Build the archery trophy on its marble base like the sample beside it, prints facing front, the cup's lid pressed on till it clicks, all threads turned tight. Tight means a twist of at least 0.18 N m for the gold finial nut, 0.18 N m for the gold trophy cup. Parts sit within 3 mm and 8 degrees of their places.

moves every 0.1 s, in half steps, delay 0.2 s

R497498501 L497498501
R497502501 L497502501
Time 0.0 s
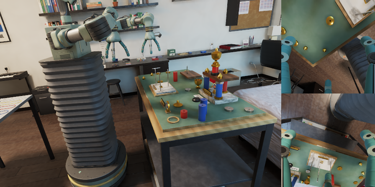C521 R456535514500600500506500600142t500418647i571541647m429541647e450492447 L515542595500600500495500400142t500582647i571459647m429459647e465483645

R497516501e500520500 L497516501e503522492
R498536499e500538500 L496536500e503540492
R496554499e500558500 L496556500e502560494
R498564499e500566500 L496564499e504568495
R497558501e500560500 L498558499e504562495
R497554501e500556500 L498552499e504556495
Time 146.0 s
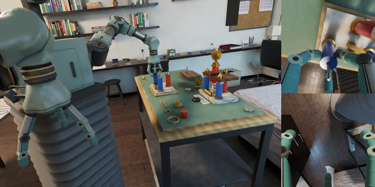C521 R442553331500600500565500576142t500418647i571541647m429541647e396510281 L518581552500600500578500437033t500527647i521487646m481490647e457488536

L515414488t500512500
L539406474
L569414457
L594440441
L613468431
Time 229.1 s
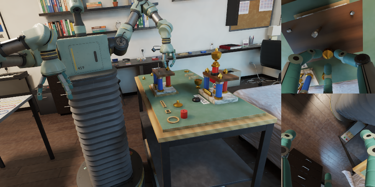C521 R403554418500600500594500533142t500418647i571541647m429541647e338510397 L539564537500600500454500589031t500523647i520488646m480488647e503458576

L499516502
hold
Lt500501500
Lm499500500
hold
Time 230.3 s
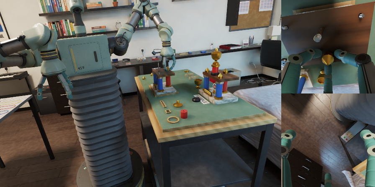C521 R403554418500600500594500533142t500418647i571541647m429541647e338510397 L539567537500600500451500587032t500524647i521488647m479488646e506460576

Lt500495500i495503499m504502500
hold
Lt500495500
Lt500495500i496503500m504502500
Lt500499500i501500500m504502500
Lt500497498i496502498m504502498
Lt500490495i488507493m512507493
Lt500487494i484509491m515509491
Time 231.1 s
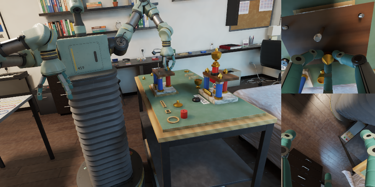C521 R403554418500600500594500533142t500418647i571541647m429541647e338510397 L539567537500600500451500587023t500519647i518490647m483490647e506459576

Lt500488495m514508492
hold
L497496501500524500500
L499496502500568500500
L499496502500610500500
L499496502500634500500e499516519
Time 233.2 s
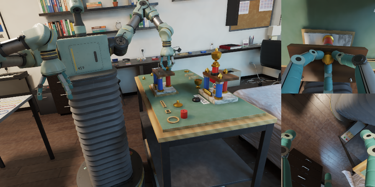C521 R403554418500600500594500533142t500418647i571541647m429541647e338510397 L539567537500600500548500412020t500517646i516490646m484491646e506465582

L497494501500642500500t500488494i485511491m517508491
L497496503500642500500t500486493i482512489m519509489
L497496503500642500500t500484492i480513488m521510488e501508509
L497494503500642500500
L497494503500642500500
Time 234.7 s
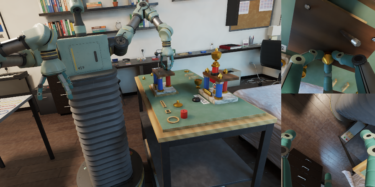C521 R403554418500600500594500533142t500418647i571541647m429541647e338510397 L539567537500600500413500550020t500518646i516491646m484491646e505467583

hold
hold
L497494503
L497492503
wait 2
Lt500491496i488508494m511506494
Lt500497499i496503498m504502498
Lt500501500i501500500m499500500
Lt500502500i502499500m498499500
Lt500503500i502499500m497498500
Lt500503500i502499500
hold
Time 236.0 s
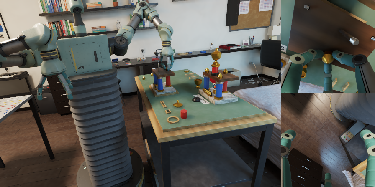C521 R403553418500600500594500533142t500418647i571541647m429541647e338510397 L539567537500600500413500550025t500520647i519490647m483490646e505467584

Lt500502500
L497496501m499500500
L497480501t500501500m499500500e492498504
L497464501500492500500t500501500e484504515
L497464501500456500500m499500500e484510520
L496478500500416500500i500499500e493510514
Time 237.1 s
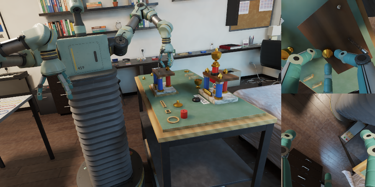C521 R403554418500600500594500533142t500418647i571541647m429541647e338510397 L539562537500600500403500477031t500524647i520488647m480488646e503468586

L497496501499368497500
L497496501498366499500
L497498501498366499500
L499498502500366500500e503498497
L499498502500368500500
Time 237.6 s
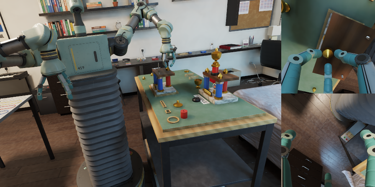C521 R403554418500600500594500533142t500418647i571541647m429541647e338510397 L539562537500600500463500407031t500524647i520488647m480488646e502466585

L497498501500368500500
L497496501500368500500
L497496501500366500500
L497496501500366500500
L499498502498366499500
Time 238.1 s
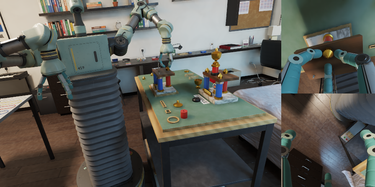C521 R403554418500600500594500533142t500418647i571541647m429541647e338510397 L539562537500600500555500416031t500524647i520488647m480488646e503465584

L499498504500368500500
L499498504500368500500e502494494
L497496503500368500500
L497496501500368500500
L497496501500366500500
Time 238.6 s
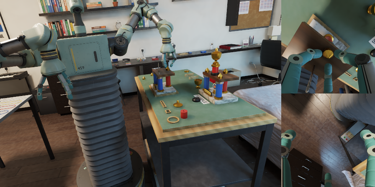C521 R403553418500600500594500533142t500418647i571541647m429541647e338510397 L539562537500600500600500497031t500524647i520488647m480488646e502463582

L497498503500366500500
L497498503500366500500
L497498503500368500500
L497498503500368500500e501486485
L497498501500368500500
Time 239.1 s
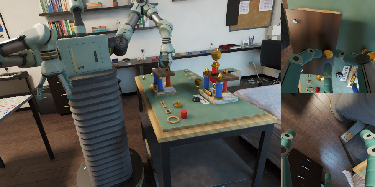C521 R403554418500600500594500533142t500418647i571541647m429541647e338510397 L539562537500600500560500580031t500524647i520488647m480488646e502460579

L496498500500366500500e500488487
L496496500500368500500e502490490
L496500500500374500500e501496496
L497514501498410499500
L497532501500450500500
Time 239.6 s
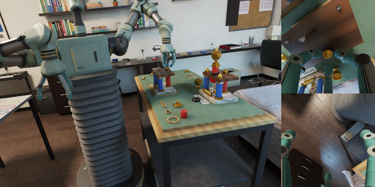C521 R403553418500600500594500533142t500418647i571541647m429541647e338510397 L539562537500600500470500595031t500524647i520488647m480488646e502458577

L497530501
hold
hold
hold
hold
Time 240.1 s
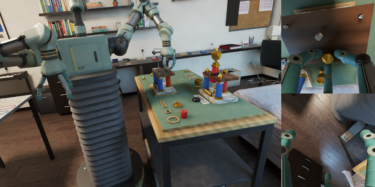C521 R403554418500600500594500533142t500418647i571541647m429541647e338510397 L539567537499600500450500586031t500524647i520488647m480488646e505460576

hold
hold
L499500502
hold
hold
hold
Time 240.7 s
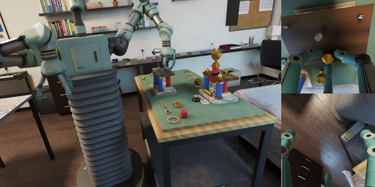C521 R403554418500600500594500533142t500418647i571541647m429541647e338510397 L539567537499600500450500587031t500524647i520488647m480488646e506460576

hold
Lt500495500i495503500m504502500
hold
Lt500495500i495503500
Lt500495500i499501499m504502500
Lt500495500m499500500
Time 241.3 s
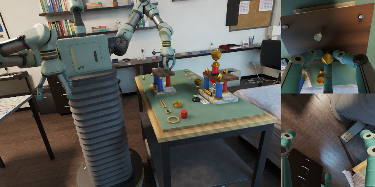C521 R403554418500600500594500533142t500418647i571541647m429541647e338510397 L539567537499600500450500587024t500519647i517490647m482490647e506460576

Lt500496498i493504497m505503498
Lt500491495i485509493m512507493
Lt500489493i481511490m517509491
L500496500i483510491m516509492
Lm515508492
L499496502499524497500t500489495
L499496502499568497500m515507493
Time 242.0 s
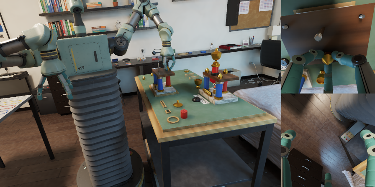C521 R403554418500600500594500533142t500418647i571541647m429541647e338510397 L539567537499600500450500587020t500517646i516491647m484491646e506460576

L499496502501610498500t500488495i482509491m516507492
L499496502500634500500t500486493i480510489m518508490
L499496502500640500500t500488495i482509491m516507492
L500496500500642500500
L500496500501642498500t500487493i481511489m518508490e504514512
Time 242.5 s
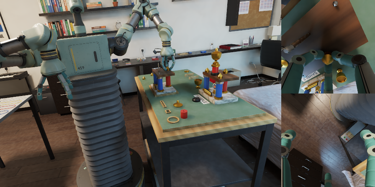C521 R403554418500600500594500533142t500418647i571541647m429541647e338510397 L539567537500600500517500599020t500517646i516491647m484491646e506462578

L498496499501642498500t500485492i478512487m520510488
L498496499501642498500i477513486m521510487
L497496501500642500500
L498494499500642500500t500485492
L497494501500642500500t500490495i484509491m516506492
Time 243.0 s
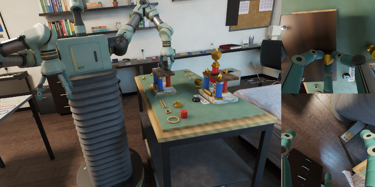C521 R403553418500600500594500533142t500418647i571541647m429541647e338510397 L539567537500600500593500537020t500516646i516490647m484491646e506464581

L497494501501642498500t500488494i482510490m518507491
L497496501501644498500t500489495i483510491m517507492
L496496500501642498500t500490495i484510492m516506492
L496496500500642500500e502510507
L497496501500642500500t500489495i483510491m518507491
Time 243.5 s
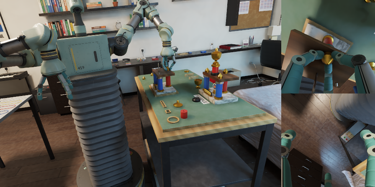C521 R403554418500600500594500533142t500418647i571541647m429541647e338510397 L539567537500600500579500439020t500517646i516490647m483491646e506465581

L497496501500642500500t500489495i484509491m517506492
L497494503500642500500i483509490m518506491
L497496503500642500500t500488494
L497496503500642500500t500487493i481511489m520507489
L497496503500642500500t500485492i479512488m522509488
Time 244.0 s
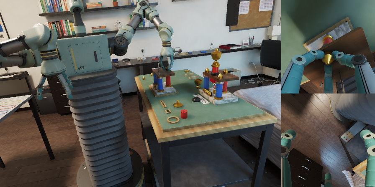C521 R403554418500600500594500533142t500418647i571541647m429541647e338510397 L539567537500600500490500401020t500517646i515491647m483491646e506466582

L497494503500642500500t500484492i479512487m523509487
L497494503500642500500
L499494504500642500500i478512487
L499494504500642500500
L499494504500642500500
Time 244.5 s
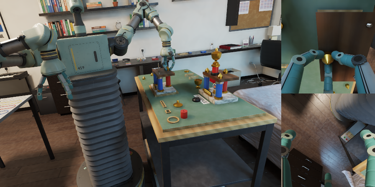C521 R403554418500600500594500533142t500418647i571541647m429541647e338510397 L539567537500600500410500457020t500517646i516491647m484491646e506466583

L499494504501644498500e500506504
L499494502501618498500
L499494502500576500500
hold
hold
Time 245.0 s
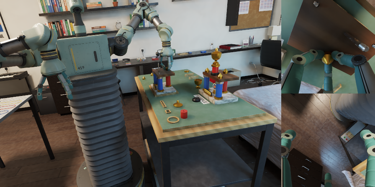C521 R403553418500600500594500533142t500418647i571541647m429541647e338510397 L539567537500600500410500544020t500517646i516491647m484491646e505467584

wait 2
Lt500492496i488506494m512505494
Lt500499500i499500500m501500500
Lt500502500i501499500m499499500
Lt500502500i502499500m498498500
Lt500503499i503498499m497498499
Lt500503499
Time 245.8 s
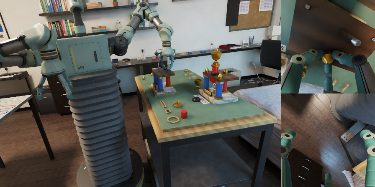C521 R403554418500600500594500533142t500418647i571541647m429541647e338510397 L539567537500600500412500548024t500519647i518490647m483490646e506467584

Lm499499500
Li502499500m499500500
L497488501t500501501m499500501
L496472500i500499500
L497464501501476498500t500501501m499499501
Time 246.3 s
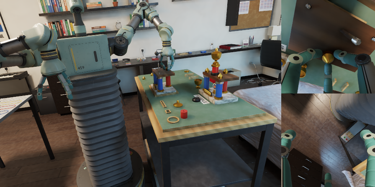C521 R403554418500600500594500533142t500418647i571541647m429541647e338510397 L539567537500600500412500548030t500523646i521489647m480489646e505467584

L496472500500432500500
L497486501500392500500
L497496501498368499500
L497498501498362499500
L497498501500360500500
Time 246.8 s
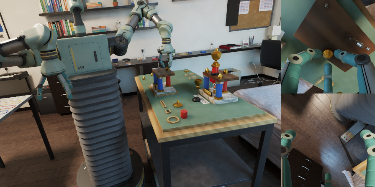C521 R403554418500600500594500533142t500418647i571541647m429541647e338510397 L539563537500600500400500501032t500523647i521488647m479488647e503464583

L497498501500360500500
L497496501500360500500
L497496501500360500500
L497496501498360499500
L499498502500360500500
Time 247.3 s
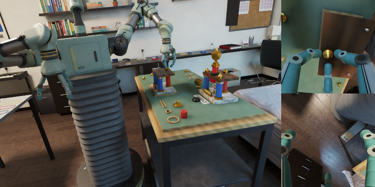C521 R403554418500600500594500533142t500418647i571541647m429541647e338510397 L539563537500600500446500416032t500523647i521488647m479488647e503462581

L499498502500360500500e503490486
L499498502500360500500
L497498501500360500500
L497496501500360500500
L497496501500360500500
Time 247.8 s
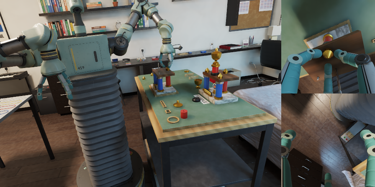C521 R403554418500600500594500533142t500418647i571541647m429541647e338510397 L539563537500600500533500406032t500523647i521488647m479488647e503460578

L499496502501360498500e501488485
L499498504501360498500e500494494
L497498503500360500500e502500501
L497498503498360499500e502500501
L497496501498360499500e502500501
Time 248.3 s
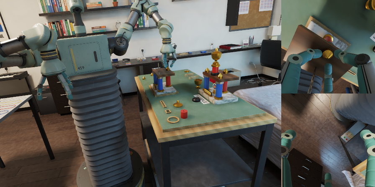C521 R403554417500600500594500533142t500418647i571541647m429541647e338510397 L539563537500600500599500488032t500523647i521488647m479488647e503457575

L497498501500360500500e502502501
L497498501500360500500e503502499
L497498501500360500500e503502499
L497496501500360500500e500500500
L497496503500360500500e502500501
